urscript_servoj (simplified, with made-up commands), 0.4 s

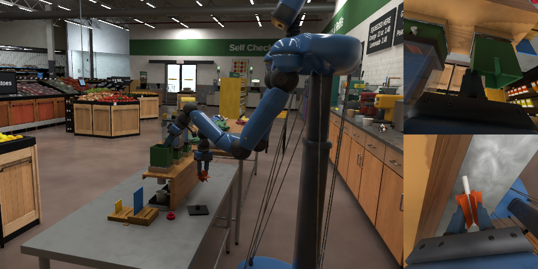R joints -19 6 102 0 -107 -102, 449 -92 127, 0 0 -100, -86 -51 0, 30. L joints -21 23 104 -9 -94 12, 624 41 302, 55 -5 -83, 11 99 1, 3. Torso joints 703. Base. Camera 238 1520 634, 13 -97 -18, -99 -14 3
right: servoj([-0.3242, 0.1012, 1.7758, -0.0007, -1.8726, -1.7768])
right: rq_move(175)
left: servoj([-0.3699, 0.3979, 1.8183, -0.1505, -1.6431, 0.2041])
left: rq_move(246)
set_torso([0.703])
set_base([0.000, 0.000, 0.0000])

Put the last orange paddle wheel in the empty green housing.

right: servoj([-0.3243, 0.1003, 1.7777, -0.0008, -1.8732, -1.7766])
right: rq_move(255)
left: servoj([-0.3700, 0.3842, 1.8047, -0.1503, -1.6163, 0.2085])
left: rq_move(255)
set_base([0.000, 0.000, 0.0002])
